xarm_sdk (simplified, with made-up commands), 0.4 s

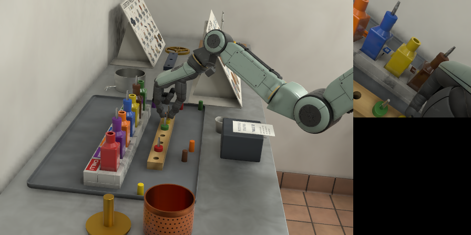R 692 -315 59, 5 0 -100, 100 -1 5, 0, tips 20 43 148, 22 68 150, 8 53 90, -14 49 80. Base. Camera 567 943 594, 7 -91 -40, -99 -10 6
arm.set_servo_cartesian([691.9, -315.5, 58.8, 177.0, 0.0, 89.6])
arm.set_gripper_position(0)
arm.move_thumb(19.9, 42.9, 148.2)
arm.move_index(22.1, 67.9, 150.0)
arm.move_middle(8.0, 52.6, 89.6)
arm.move_ring(-13.6, 48.5, 79.7)
base.move(0.0, 0.0, 0.0)

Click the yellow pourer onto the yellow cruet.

arm.set_servo_cartesian([692.4, -314.7, 61.0, 176.9, 0.0, 89.7])
arm.move_thumb(19.8, 47.4, 147.5)
arm.move_index(22.8, 62.6, 148.5)
arm.move_middle(8.0, 52.6, 87.7)
arm.move_ring(-13.6, 48.5, 77.7)
base.move(-0.1, 0.0, 0.0)
